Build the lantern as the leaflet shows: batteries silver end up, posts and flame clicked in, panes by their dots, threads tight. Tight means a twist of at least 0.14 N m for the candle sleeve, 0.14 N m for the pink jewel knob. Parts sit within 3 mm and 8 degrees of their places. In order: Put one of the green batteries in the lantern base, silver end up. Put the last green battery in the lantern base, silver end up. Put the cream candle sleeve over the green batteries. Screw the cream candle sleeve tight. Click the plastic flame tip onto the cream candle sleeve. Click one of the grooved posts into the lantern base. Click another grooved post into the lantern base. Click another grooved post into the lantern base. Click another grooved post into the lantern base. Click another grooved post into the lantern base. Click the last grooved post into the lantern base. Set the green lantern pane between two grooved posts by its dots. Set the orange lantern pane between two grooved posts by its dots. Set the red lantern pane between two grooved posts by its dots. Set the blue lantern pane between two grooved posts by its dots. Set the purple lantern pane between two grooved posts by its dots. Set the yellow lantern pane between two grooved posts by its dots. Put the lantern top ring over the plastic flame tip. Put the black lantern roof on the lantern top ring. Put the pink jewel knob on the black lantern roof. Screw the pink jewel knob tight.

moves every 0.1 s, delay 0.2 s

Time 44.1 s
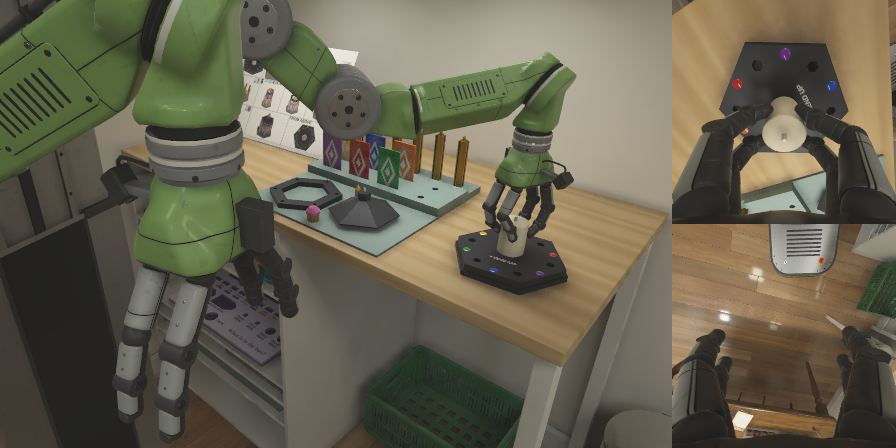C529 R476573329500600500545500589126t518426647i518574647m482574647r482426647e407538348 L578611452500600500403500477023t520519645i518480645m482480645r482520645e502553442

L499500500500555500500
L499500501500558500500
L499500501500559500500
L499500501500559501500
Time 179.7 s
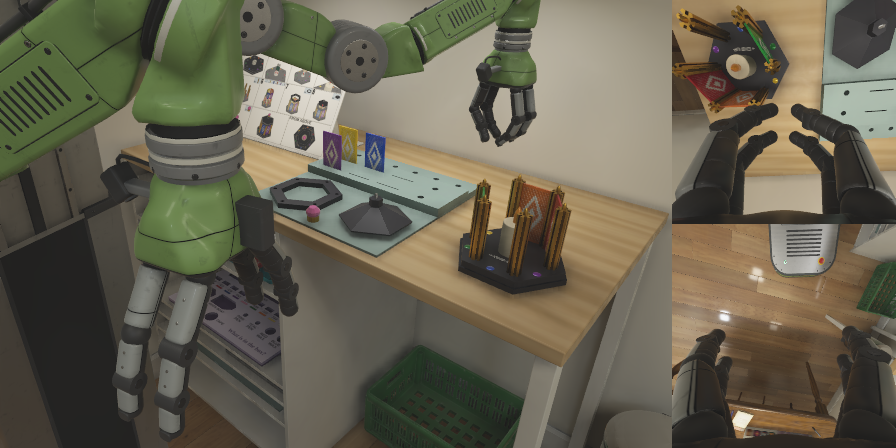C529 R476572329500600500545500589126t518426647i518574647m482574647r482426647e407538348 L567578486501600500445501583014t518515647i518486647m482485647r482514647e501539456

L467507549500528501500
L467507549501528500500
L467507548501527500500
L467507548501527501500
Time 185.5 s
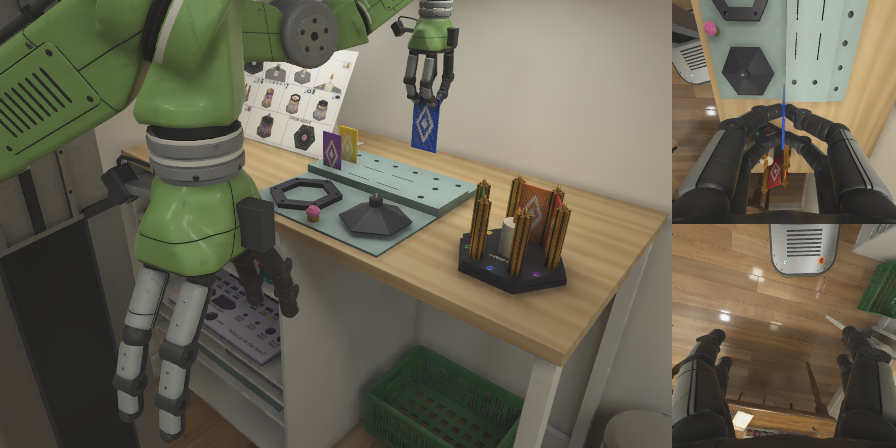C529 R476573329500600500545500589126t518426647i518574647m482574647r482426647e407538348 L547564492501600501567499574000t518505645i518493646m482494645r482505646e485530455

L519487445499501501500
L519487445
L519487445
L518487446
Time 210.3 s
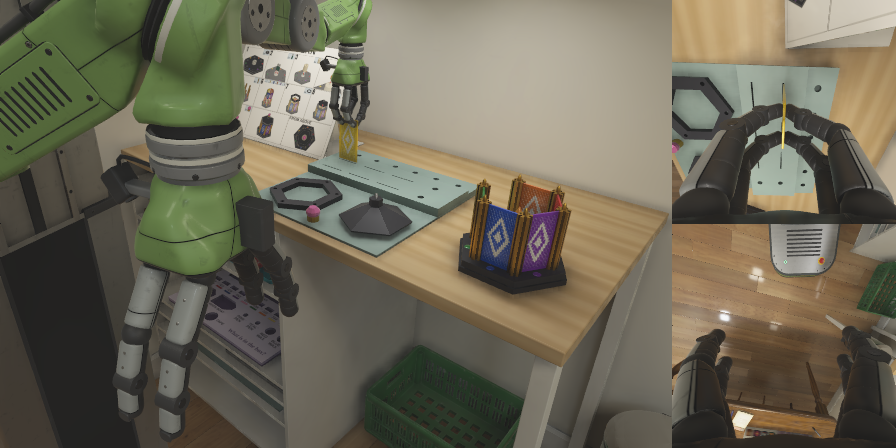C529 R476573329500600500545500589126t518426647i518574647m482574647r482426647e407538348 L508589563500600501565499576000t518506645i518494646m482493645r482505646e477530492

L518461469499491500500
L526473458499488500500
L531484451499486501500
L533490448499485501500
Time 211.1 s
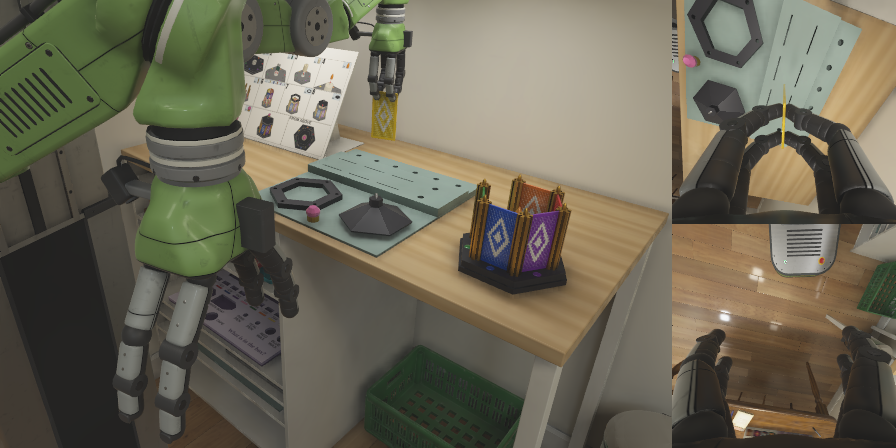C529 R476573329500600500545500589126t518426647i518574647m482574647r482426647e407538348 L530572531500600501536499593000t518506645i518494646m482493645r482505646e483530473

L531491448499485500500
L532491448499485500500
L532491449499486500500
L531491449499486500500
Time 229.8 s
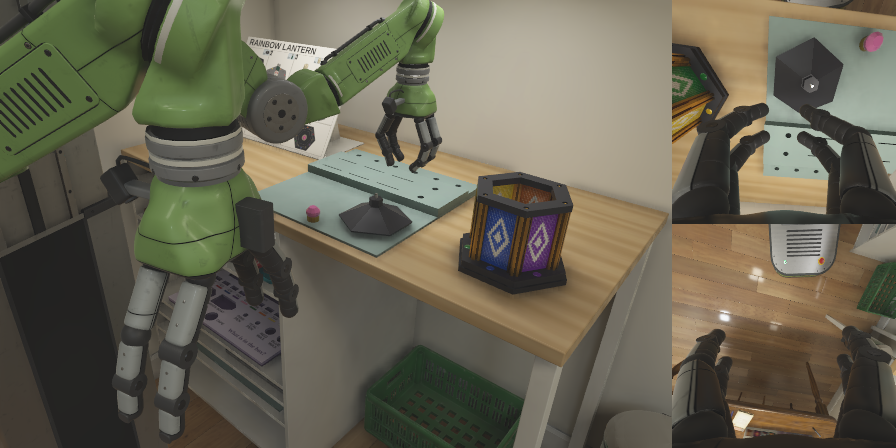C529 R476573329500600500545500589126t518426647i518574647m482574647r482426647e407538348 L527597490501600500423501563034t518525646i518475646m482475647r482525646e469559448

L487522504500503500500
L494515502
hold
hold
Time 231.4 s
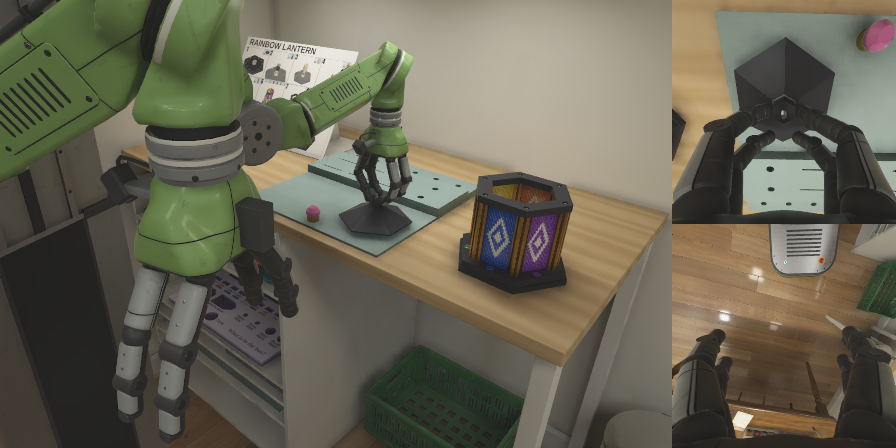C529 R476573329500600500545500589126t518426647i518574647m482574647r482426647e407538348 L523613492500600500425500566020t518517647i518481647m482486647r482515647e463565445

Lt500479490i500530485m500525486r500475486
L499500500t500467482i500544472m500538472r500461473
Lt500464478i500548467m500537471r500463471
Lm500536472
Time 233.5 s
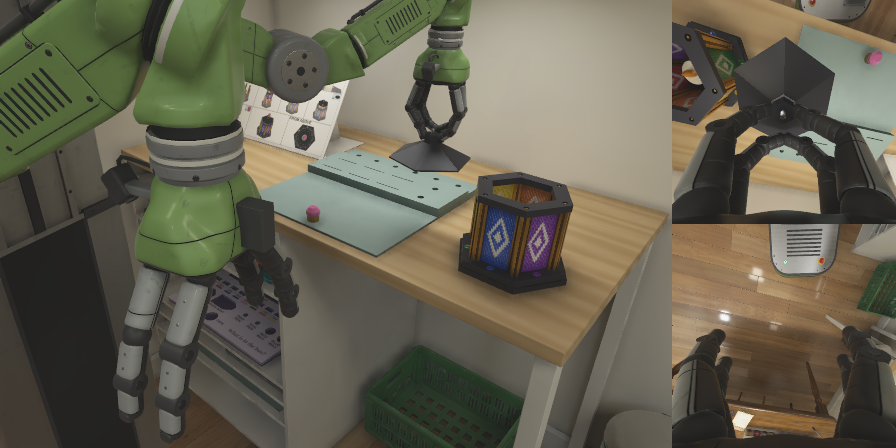C529 R476573329500600500545500589126t518426647i518574647m482574647r482426647e407538348 L552573477499600500410499544017t518515646i518482646m482496642r482505643e484539450

L543489463500490499500
L543493464500490499500
L538499469499491498500
L531506474499493498500
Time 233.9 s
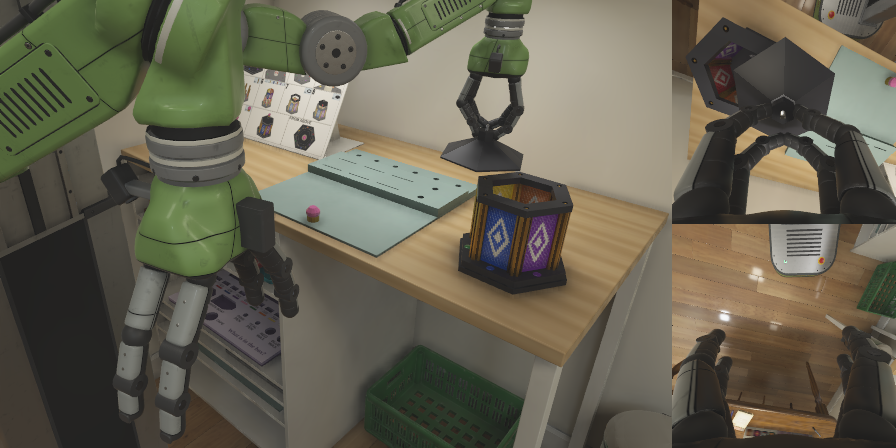C529 R476573329500600500545500589126t518426647i518574647m482574647r482426647e407538348 L569570464498600501405498532017t518515646i518482646m482496642r482505643e500534447

L519513484500495498500
L509516492500496498500
L502510497
hold
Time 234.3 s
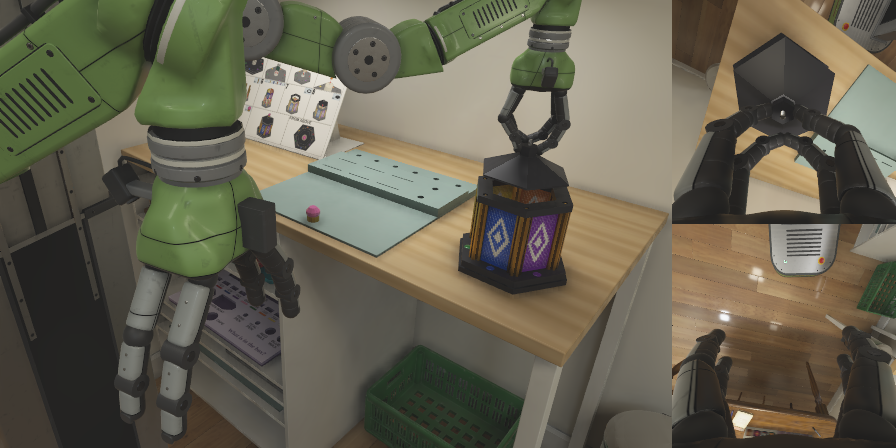C529 R477573329500600500545500589126t518426647i518574647m482574647r482426647e407538348 L580576456499600500403499523017t518515646i518482646m482496642r482505643e508538445

hold
hold
L498501500
L497503501499500499500
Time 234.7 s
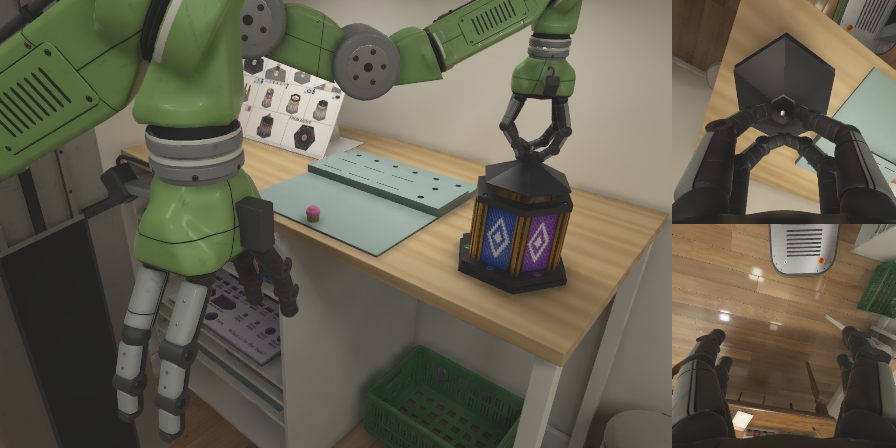C529 R476573329500600500545500589126t518426647i518574647m482574647r482426647e407538348 L580576456500600500403500523017t518515646i518482646m482496642r482505643e508539445

L497504501
L498503501e499501500
L499502500e500499499
L498501499e500500499
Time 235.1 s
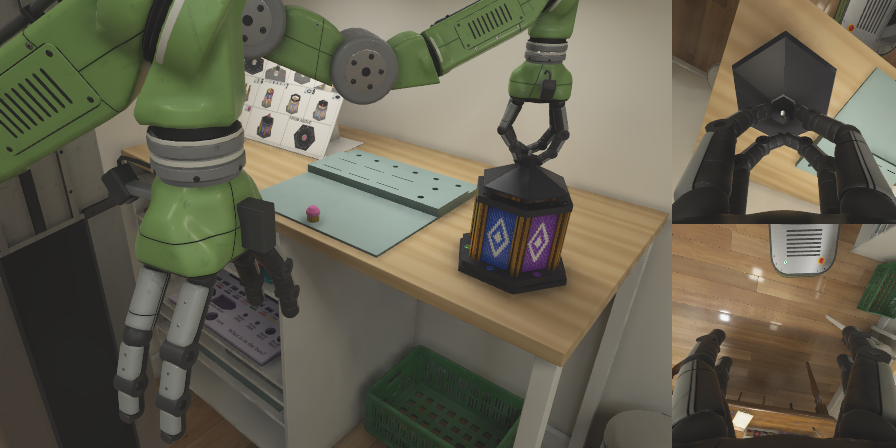C529 R476573329500600500545500589126t518426647i518574647m482574647r482426647e407538348 L579578457501600499403501523017t518515646i518482646m482496642r482505643e507540445

L498502499e500502499
L499502499e500502499
Le500501499
hold
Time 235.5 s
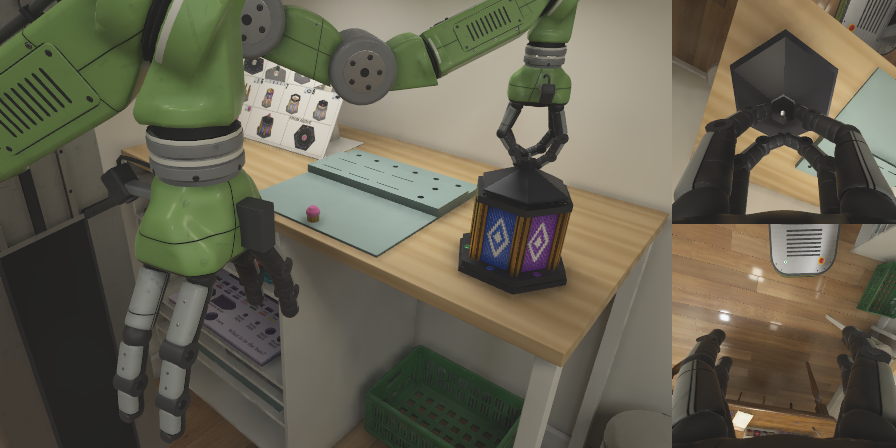C529 R476573329500600500545500589126t518426647i518574647m482574647r482426647e407538348 L579579456501600499403501523017t518515646i518482646m482496642r482505643e506541445

hold
L498500500
L498502500t500474486i500539477m500528481r500471481
L498502500t500491496i500515495m500511495r500489495
Lt500501500i500500501m500500501r500500501
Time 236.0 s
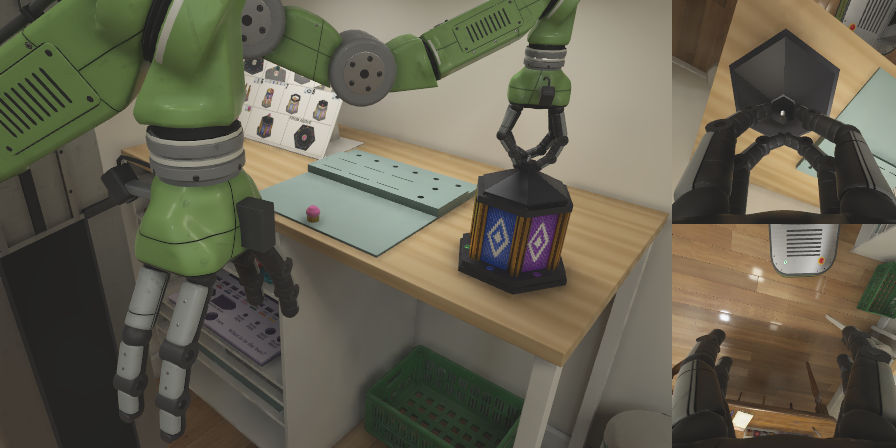C529 R476573329500600500545500589126t518426647i518574647m482574647r482426647e407538348 L579580457501600499403501523017t518515646i518482646m482496642r482505643e506541445

L499500499t500501500i500499500m500499500r500501500
Lt500501500i500498500m500499499r500501499
Lt500501500m500499499r500501499
L498499500t500505499i500495499m500493500r500507500
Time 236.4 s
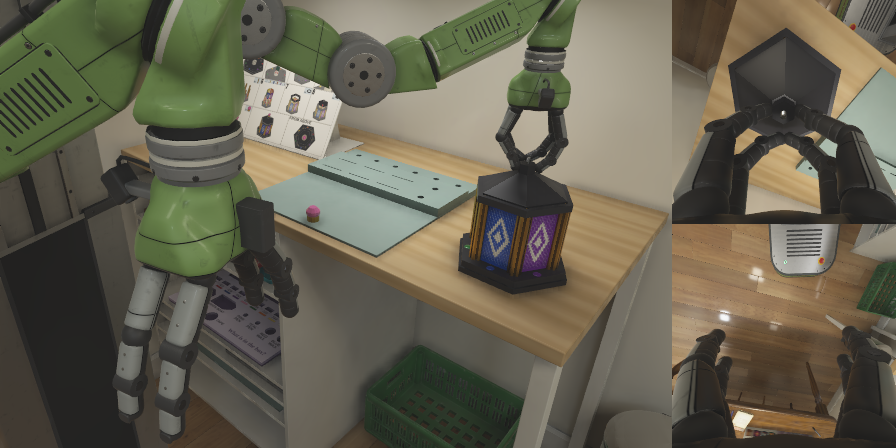C529 R476573329500600500545500589126t518426647i518574647m482574647r482426647e407538348 L579581456501600499403501523023t518518646i518480647m482493643r482508643e506541445

Lt500507500i500494500m500487503r500512502
Lt500505500i500495500m500486503r500513503
Li500499500m500489502
Li500501500m500494501r500506501
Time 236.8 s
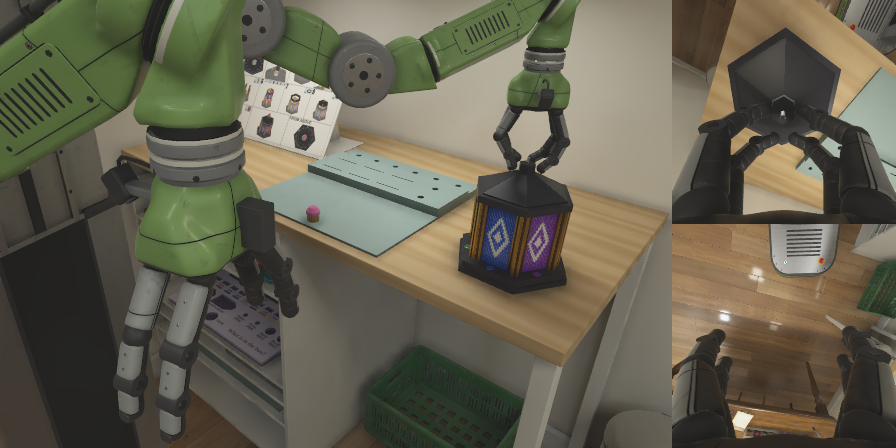C529 R476573329500600500545500589126t518426647i518574647m482574647r482426647e407538348 L579581457501600499403501523034t518524646i518475647m482483645r482518645e506541445

hold
Lm500498501
Li500501500
hold
L499498500
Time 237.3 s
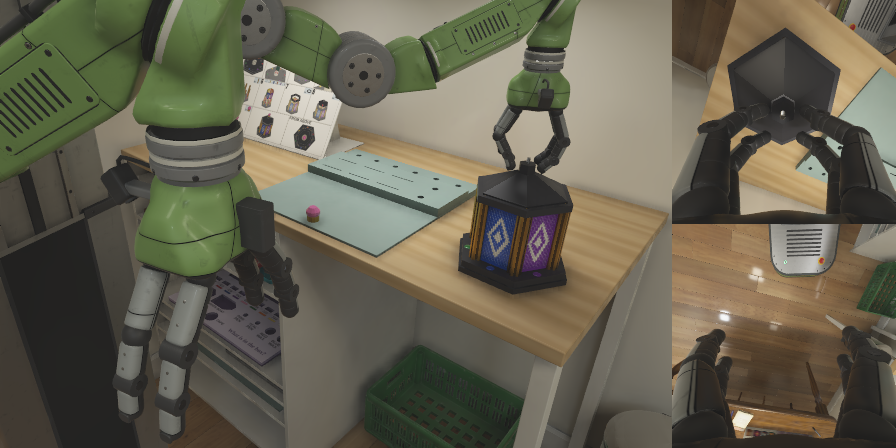C529 R476573329500600500545500589126t518426647i518574647m482574647r482426647e407538348 L579581457501600499403501523033t518524646i518476646m482476647r482524646e506542445

L499488499501500500500
L498476500501500501500
L495465502500499501500
L490459505500497500500
L475469515500495500500
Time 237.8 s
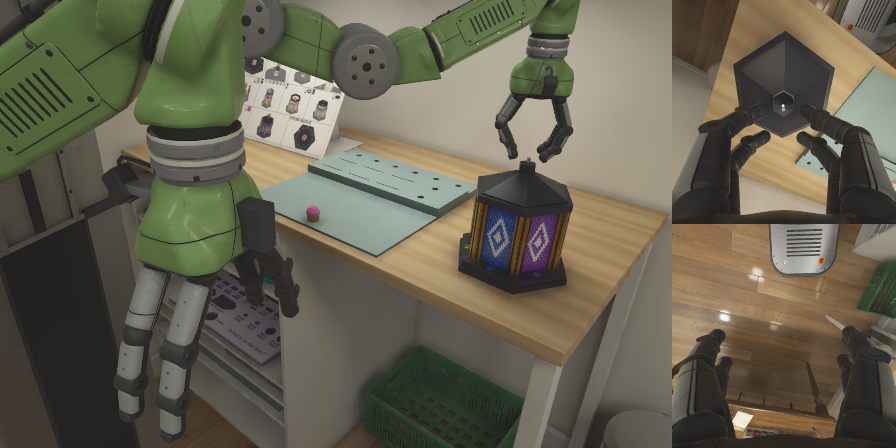C529 R477573329500600500545500589126t518426647i518574647m482574647r482426647e407538348 L578570457501600500402501522033t518524646i518476646m482476647r482524646e507536445

L460486526500494501500t500503500i500497500m500497500r500503500
L453505532500493501500i500496500m500496500r500504500
L454519533500494501500t500503500
L456527533500495501500
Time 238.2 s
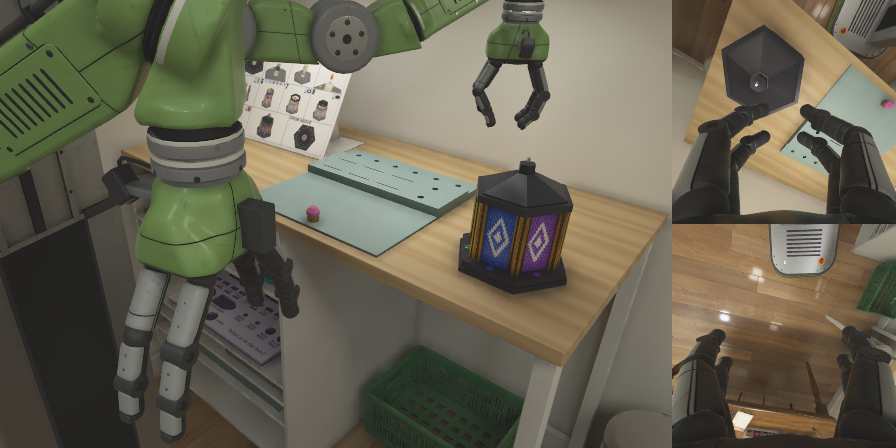C529 R476573329500600500545500589126t518426647i518574647m482574647r482426647e407538348 L562566468501600500401501513038t518527646i518473646m482473647r482527646e495531448

L458530533500496501500
L458530534500496501500
L457529534500496501500
L454527530500496501500
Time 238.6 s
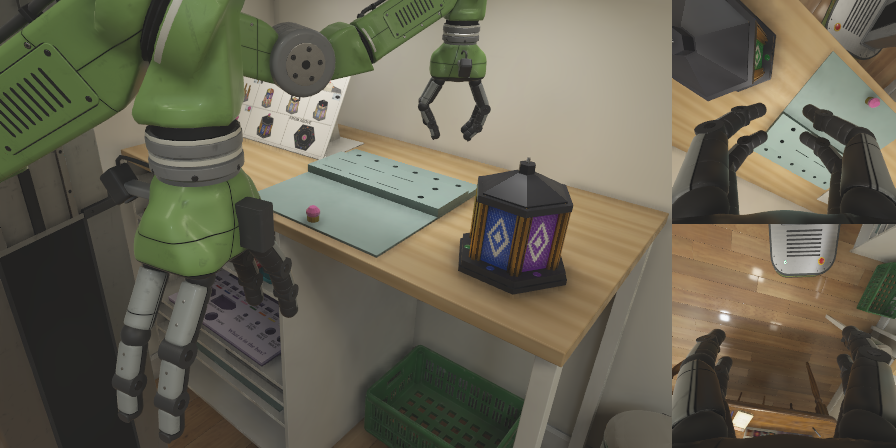C529 R476573329500600500545500589126t518426647i518574647m482574647r482426647e407538348 L544578482501600500400501507040t518528646i518472646m482472647r482528646e480542449

L451524525501496501500
L447523520501497501500
L444522515500497501500
L444523511500496501500
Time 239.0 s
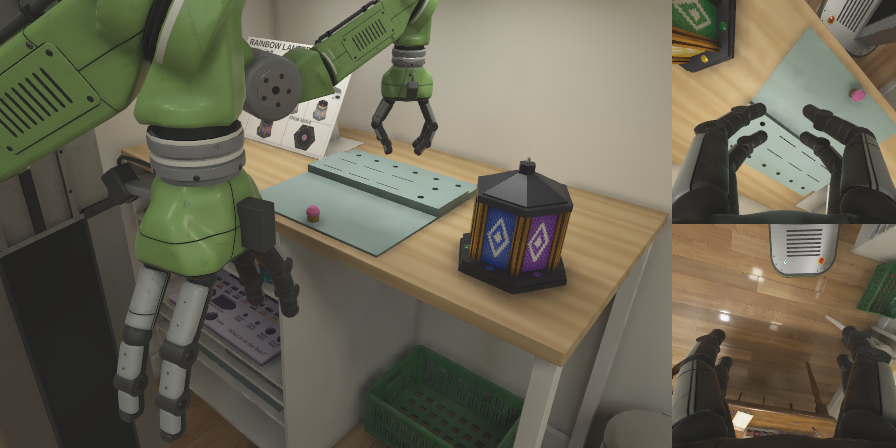C529 R476573329500600500545500589126t518426647i518574647m482574647r482426647e407538348 L522589491501600500400501502040t518528646i518472646m482472647r482528646e467550447

L446525509501496501500
L449528508501496501500
L454528507500497501500
L461529505500497501500
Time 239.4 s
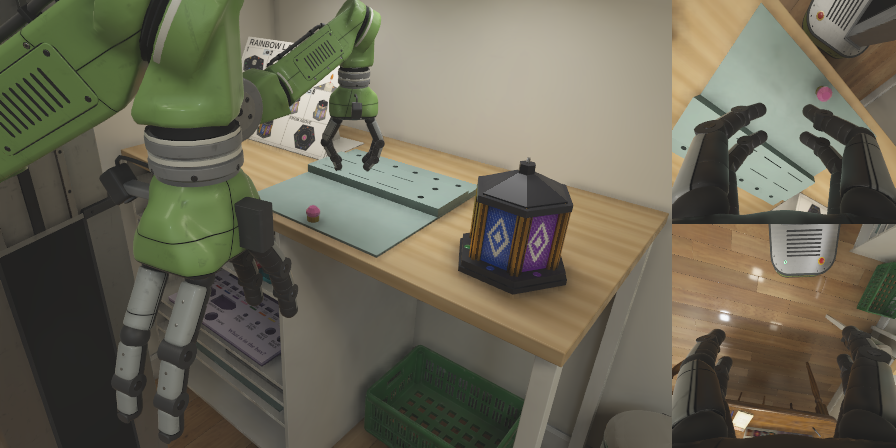C529 R476573329500600500545500589126t518426647i518574647m482574647r482426647e407538348 L502599494501600500400501497040t518528646i518472646m482472647r482528646e453556438

L469528503
L478526500501498501500
L487521497
L494513497
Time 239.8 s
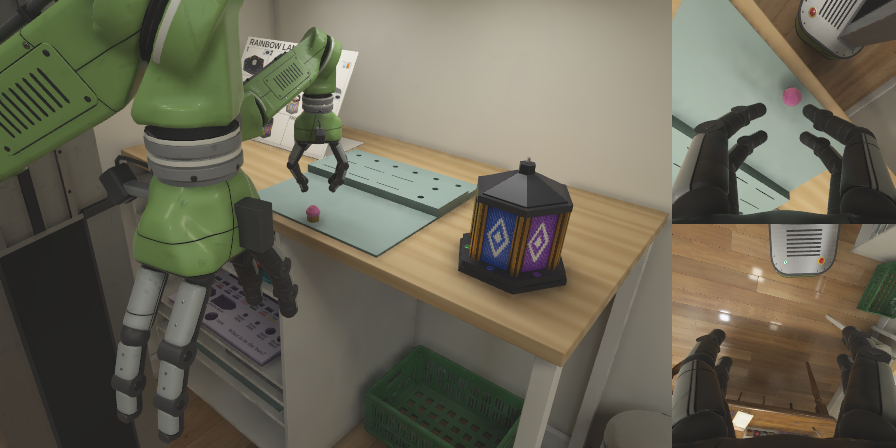C529 R476573329500600500545500589126t518426647i518574647m482574647r482426647e407538348 L488612495500600500400500493040t518528646i518472646m482472647r482528646e449560431

L498505499500500500500
L499500500
hold
hold
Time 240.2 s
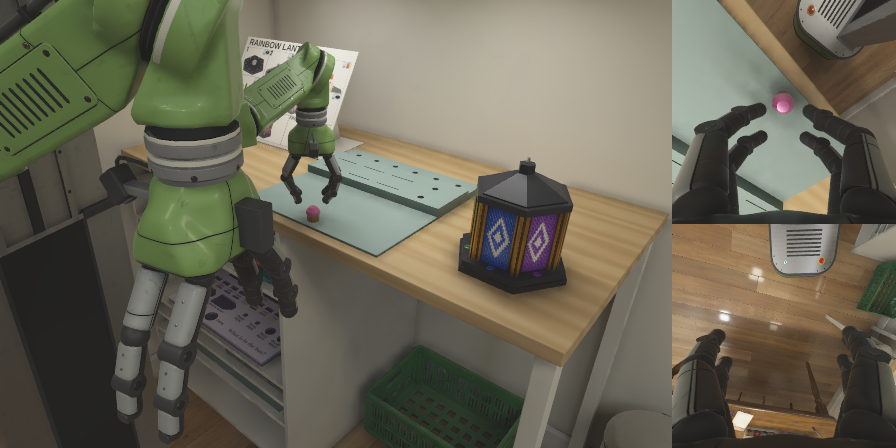C529 R476573329500600500545500589126t518426647i518574647m482574647r482426647e407538348 L487614494500600500400500493040t518528646i518472646m482472647r482528646e448560429

hold
L500500500
L500500501
L500500501
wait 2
L500505500
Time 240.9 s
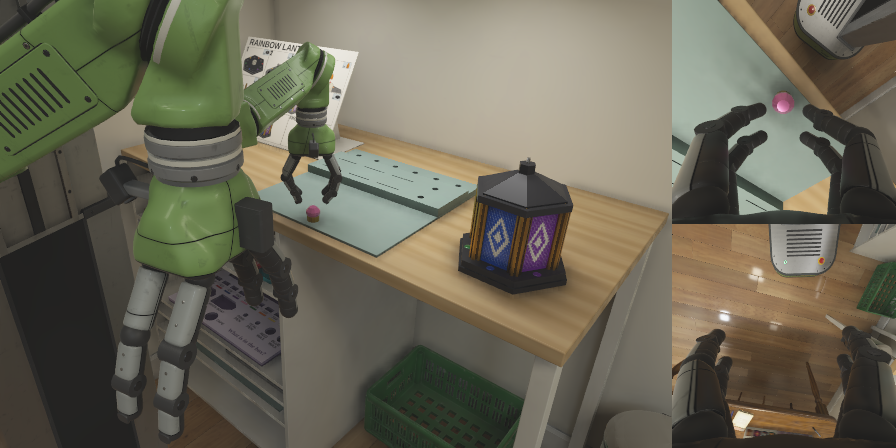C529 R476573329500600500545500589126t518426647i518574647m482574647r482426647e407538348 L487614495500600500400500493040t518528646i518472646m482472647r482528646e448560430

L500511501
L500513501
L499511501t500498500i500503500m500503500r500498500
L499508500t500492500i500508500m500509500r500492500
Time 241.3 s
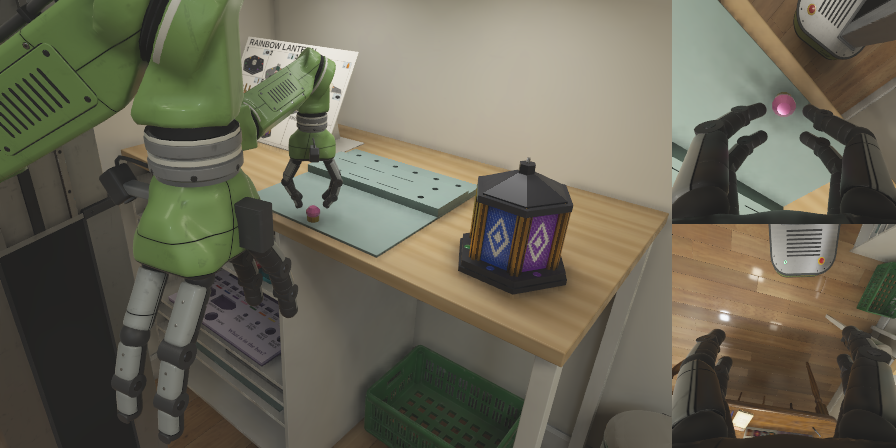C529 R476573329500600500545500589126t518426647i518574647m482574647r482426647e407538348 L488619495500600500400500493040t518528646i518472646m482472647r482528646e448561430

L499505500t500489500i500512500m500512500r500489500
Lt500489500i500512500m500512500r500489500
Lt500495498i500509497m500508497r500493498
Lt500482491i500528486m500524487r500477488
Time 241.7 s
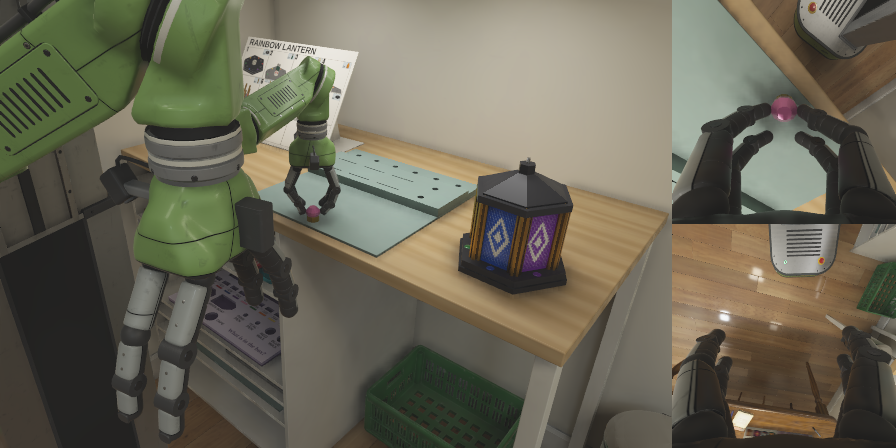C529 R476573329500600500545500589126t518426647i518574647m482574647r482426647e407538348 L487621495500600500400500493026t518520647i518479648m482484647r482517646e448562430

Lt500470483i500544472m500537475r500463476
L500500500t500466480i500546469m500534475r500465475
Lt500464480i500547468m500531478r500469479
Lm500530479
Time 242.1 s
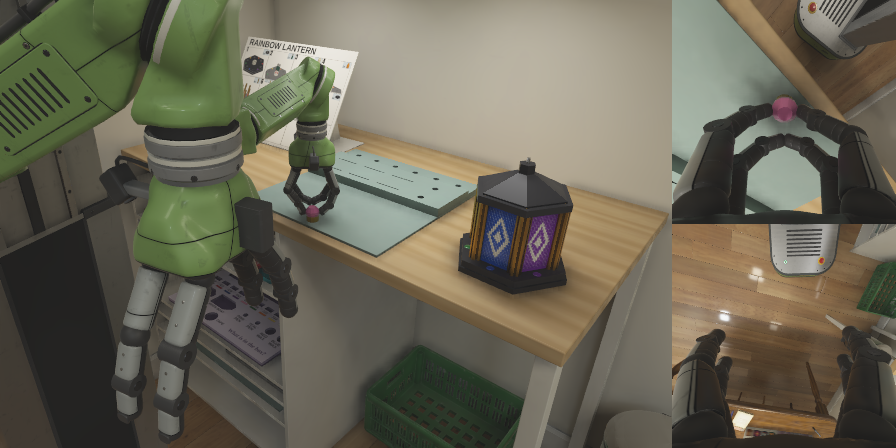C529 R476573329500600500545500589126t518426647i518574647m482574647r482426647e407538348 L487621495500600500400500493023t518519645i518481646m482496640r482506640e448562429

Lt501466481i500548468
hold
hold
L500487501
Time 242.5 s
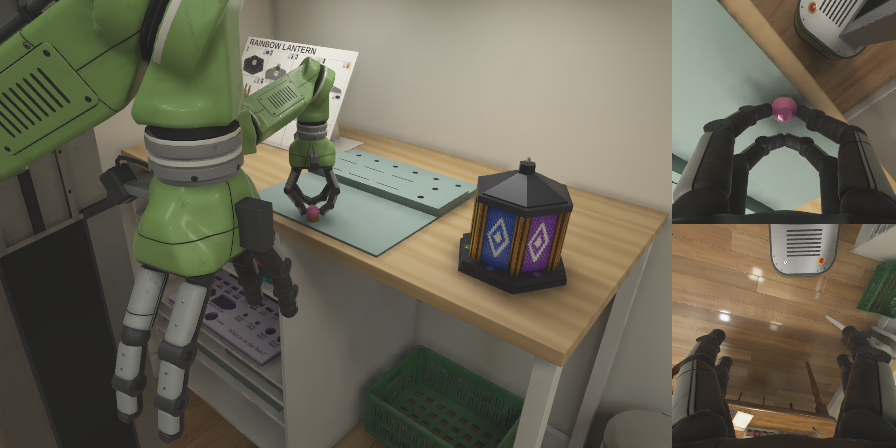C529 R476573329500600500545500589126t518426647i518574647m482574647r482426647e407538348 L487621495500600500400500493023t519519645i518481646m482496640r482506641e448562429

L502473501500499500500
L508460501500496500500
L516453501500494500500
L528452500500494500500
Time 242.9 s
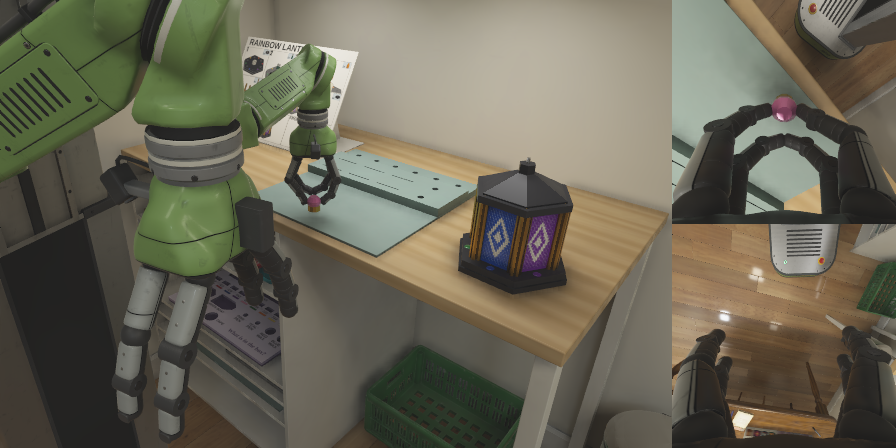C529 R476573329500600500545500589126t518426647i518574647m482574647r482426647e407538348 L489611496500600500400500490023t519519645i518481646m482496640r482506641e449560431

L538456497499493500500
L547463495499493500500
L551470494499493500500
L554476492499494500500
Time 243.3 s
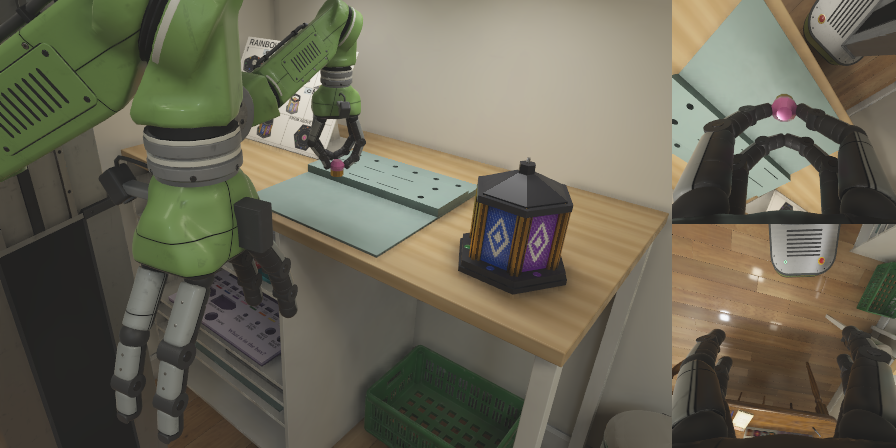C529 R476573329500600500545500589126t518426647i518574647m482574647r482426647e407538348 L507590495500600501402500479023t519519645i518481646m482496640r482506641e456554441

L555480490500494499500
L555482487500495499500
L553484483500495499500
L548484473500494499500
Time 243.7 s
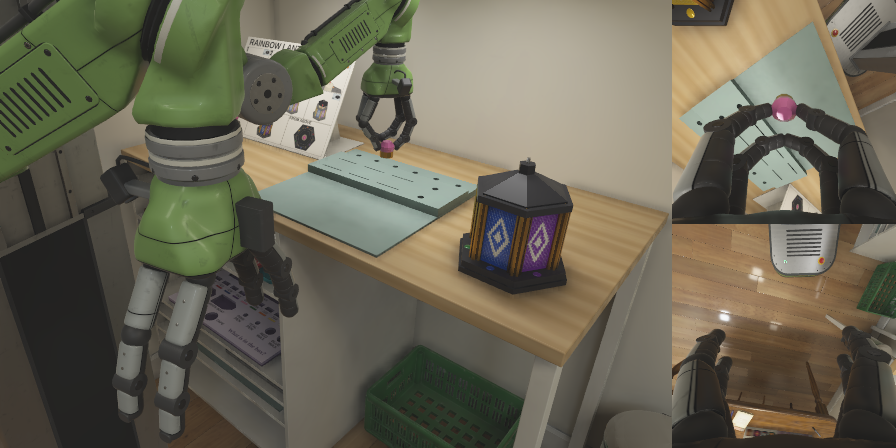C529 R476573329500600500545500589126t518426647i518574647m482574647r482426647e407538348 L528583492499600500404499472023t519519645i518481646m482496640r482506641e471548450

L542483463500494499500
L539481459500493498500
L539480459500493498500
L539480461499492499500
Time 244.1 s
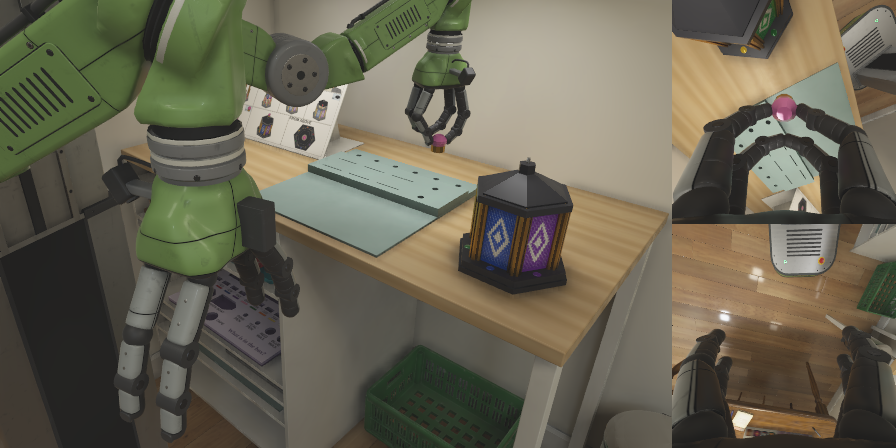C529 R476573329500600500545500589126t518426647i518574647m482574647r482426647e407538348 L551575476500600501408500461023t519519645i518481646m482496640r482506641e483541450

L540481462499491499500t499466481i501548468m500530478
L540484464500491499500i501548468
L536489468500491499500i501548468
L527497476500493499500i501548468
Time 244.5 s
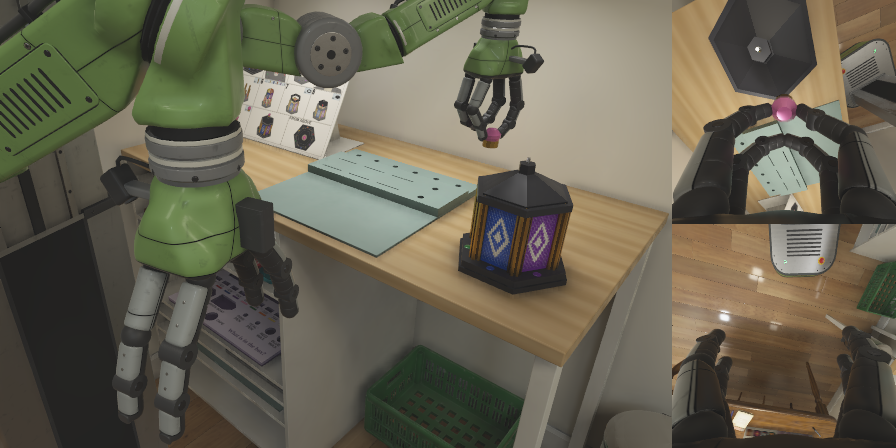C529 R476573329500600500545500589126t518426647i518574647m482574647r482426647e407538348 L569568461499600501413499450023t518519645i518481646m482496640r482506641e498534446

L516505485i502548468
L506505494499499498500i502548468
Li502548468
Li502548468e494481499
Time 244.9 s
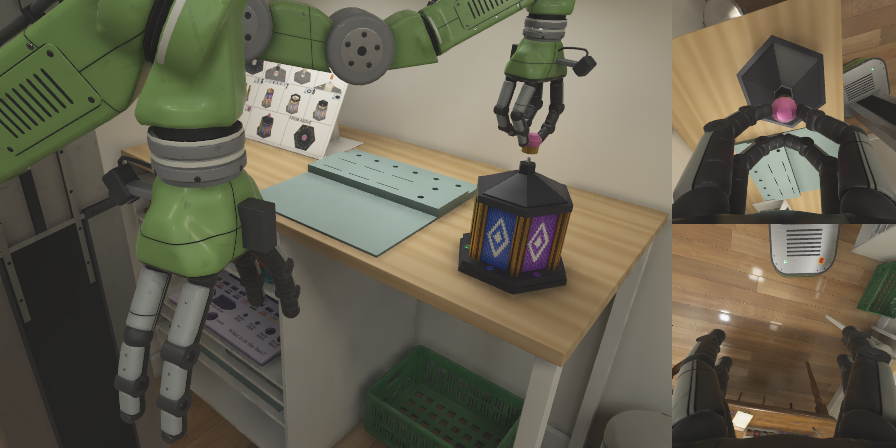C529 R477573329500600500545500589126t518426647i518574647m482574647r482426647e407538348 L577570456500600500416500445023t518519645i518481646m482496640r482506641e505534444

Li502548468
Li502548468
Li502548468e495479498
L499499498i502548468
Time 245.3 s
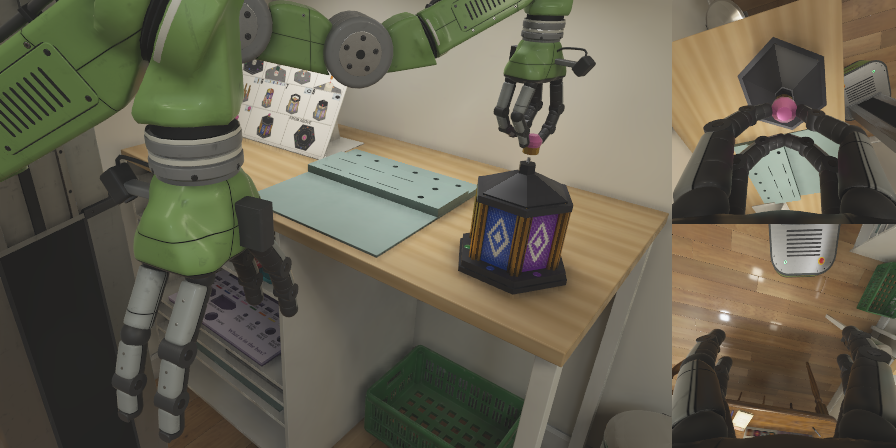C529 R476573329500600500545500589126t518426647i518574647m482574647r482426647e407538348 L576570456500600500416500446023t518519645i518481646m482496640r482506641e505535445

L498499498i502548468
Li502548468
Li502548468
Li502548468
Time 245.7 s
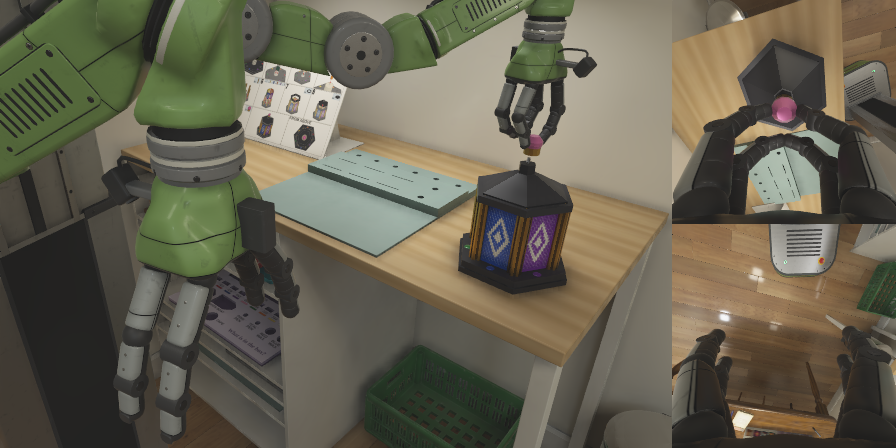C529 R476573329500600500545500589126t518426647i518574647m482574647r482426647e407538348 L576570455500600500416500446023t518519645i518481646m482496640r482506641e505535444

Li502548468
L498500500i502548467
L498501501i502548467
L498502501501500500500i502548468
L498502501i502548468
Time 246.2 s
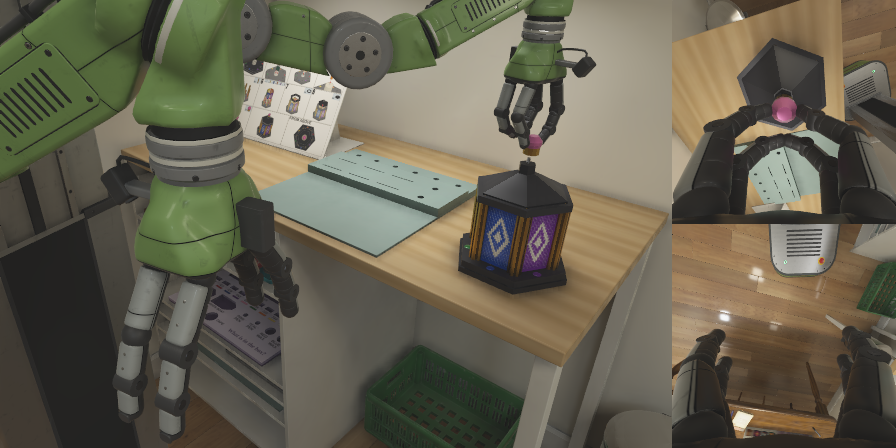C529 R476573329500600500545500589126t518426647i518574647m482574647r482426647e407538348 L576570456500600500416500446023t518519645i518481646m482496640r482506641e505535444

L498502500i502548467e499499500
L498502500i502548467e499498500
Re501501500 L499501499i502548467e499498500
L499502499i502548467
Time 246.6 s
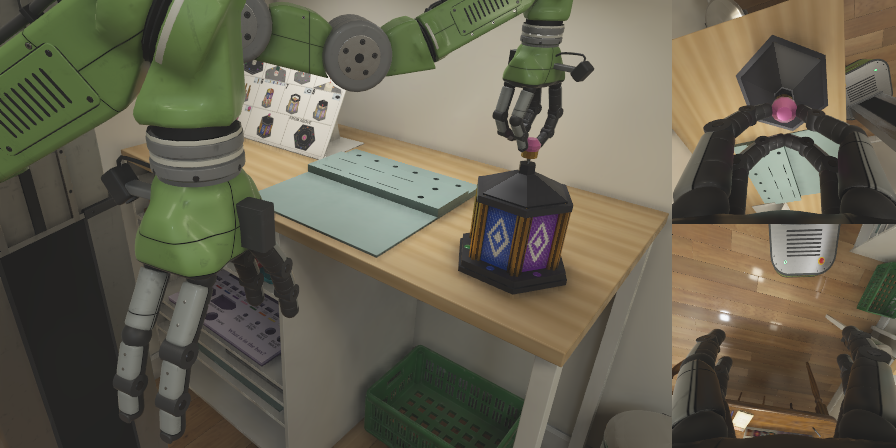C529 R476573329500600500545500589126t518426647i518574647m482574647r482426647e407538348 L576571456500600501416500446023t518519645i518481646m482496640r482506641e504535444

L499501500i502548467
L498500500i502548467
Li502548467
Li502548467
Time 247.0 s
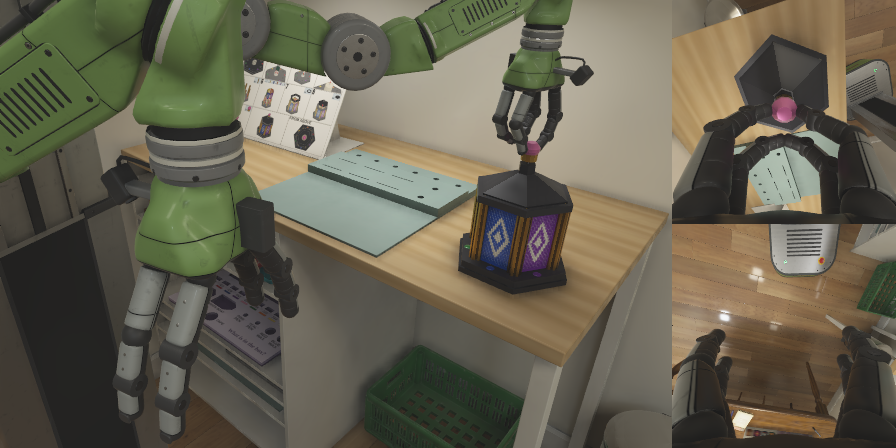C529 R476573329500600500545500589126t518426647i518574647m482574647r482426647e407538348 L576573456500600501416501446023t518519645i518481646m482496640r482506641e504535444

Li502548467
Li502548467
Li502548467
Li502548467
Li502548467
Li502548467
Li502548467
Li502548467
Li502548467
L498500500i502548467
L498502500i502548467
L499503500i502548467
L499502499i502548467
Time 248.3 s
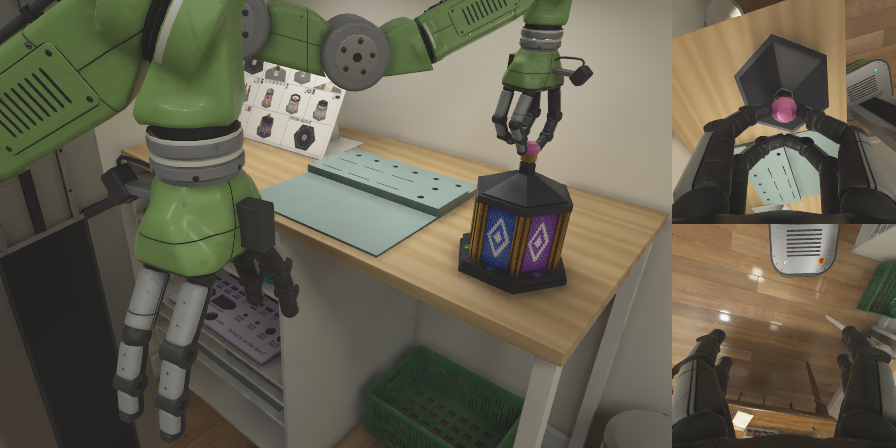C529 R476573329500600500545500589126t518426647i518574647m482574647r482426647e407538348 L576573456500600501416501446023t518519645i518481646m482496640r482506641e504536444

Li502548467
Li502548467
Li502548467
Li502548467
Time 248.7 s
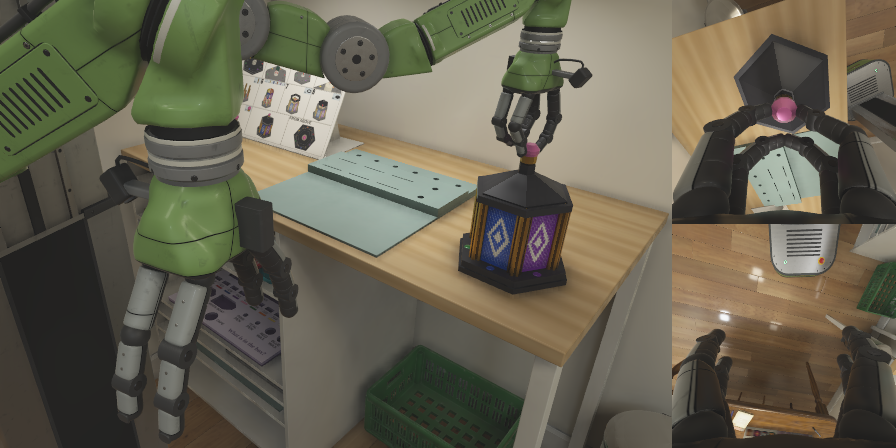C529 R476573329500600500545500589126t518426647i518574647m482574647r482426647e407538348 L576573456501600500416501446023t518519645i518481646m482496640r482506641e504536444

L499501500500503500500i502548467
L501501501500516500500i502548467
L503502502500532501500i502548467
L505502502500545501500i502548467
L507502501500552500500i502548467
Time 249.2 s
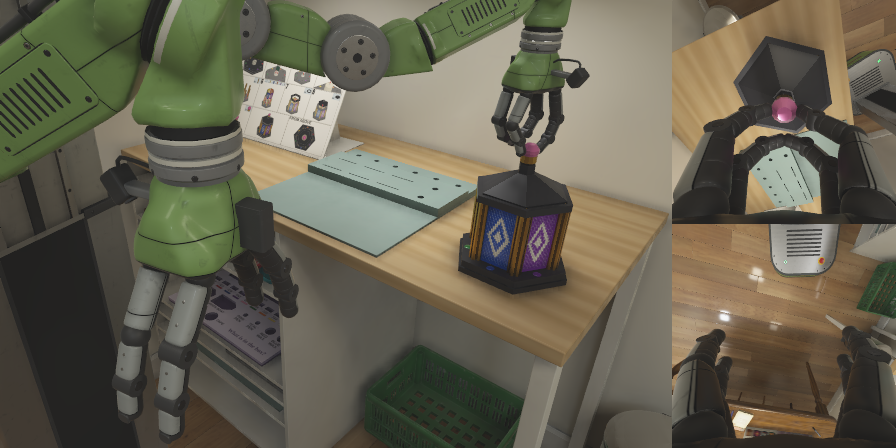C529 R476573329500600500545500589126t518426647i518574647m482574647r482426647e407538348 L577573456500600500406500467023t518519645i518481646m482496640r482506641e505535445

L507501499500555500500i502548467
L507501497501557500500i502548467
L507502496501557500500i502548467
L506501494500556500500i502548467
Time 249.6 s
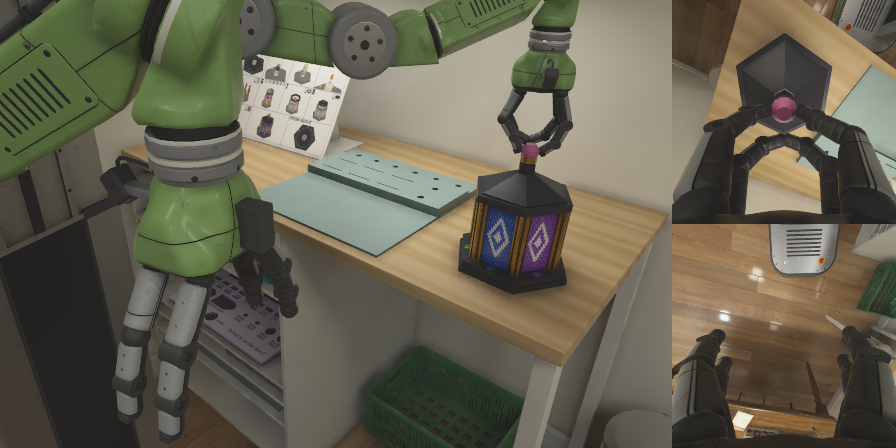C529 R476573329500600500545500589126t518426647i518574647m482574647r482426647e407538348 L581573456500600500411500545023t518519645i518481646m482496640r482506641e507530445

L504501493500556500500i502548467
L503502492500556500500i502548467
L501502491500556500500i502548467
L499501491500556500500i502548467
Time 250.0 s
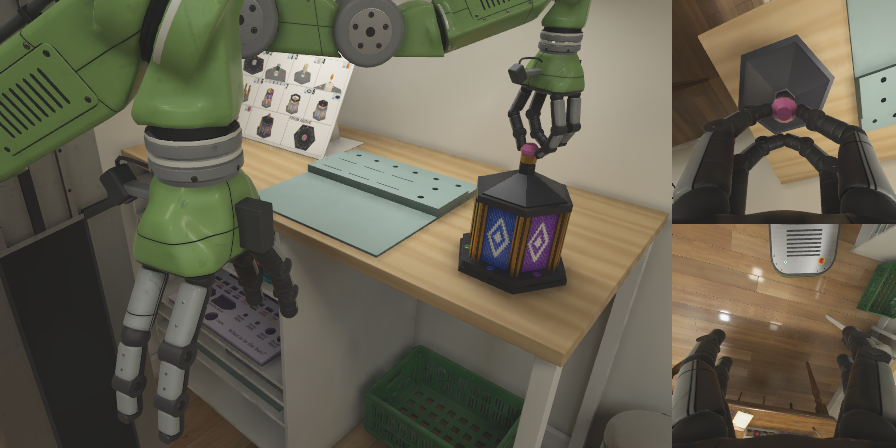C529 R476573329500600500545500589126t518426647i518574647m482574647r482426647e407538348 L583574453500600500474500596023t518519645i518481646m482496640r482506641e508526444

L497501491500556500500i502548467
L495502491500557499500i502548467
L493502492500557499500i502548467
L492502493500556500500i502548467
